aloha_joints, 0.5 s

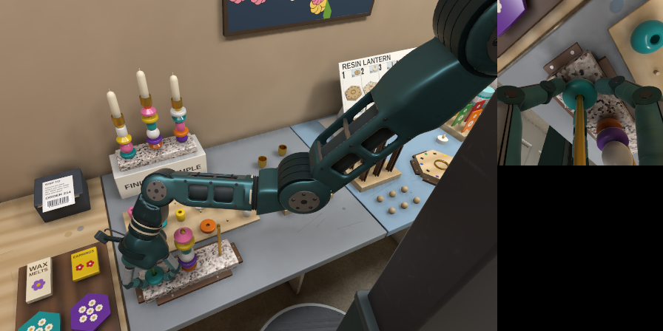R joints -82 26 64 34 -68 118, 92 484 51, 0 0 -100, 72 -69 0, 42, tips 0 -29 152, 25 15 152, -25 15 152. Torso joints 778. Base. Camera -283 315 730, 73 -7 -68, -7 -100 3
[-1.426, 0.448, 1.110, 0.601, -1.184, 2.063, 0.28, 0.000, -0.029, 0.152, 0.025, 0.015, 0.152, -0.025, 0.015, 0.152, 0.778, 0.000, 0.000, 0.000]

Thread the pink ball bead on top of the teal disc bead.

[-1.424, 0.440, 1.338, 0.564, -1.368, 2.187, 0.33, 0.000, -0.032, 0.152, 0.028, 0.016, 0.152, -0.028, 0.016, 0.152, 0.779, 0.000, 0.000, 0.000]
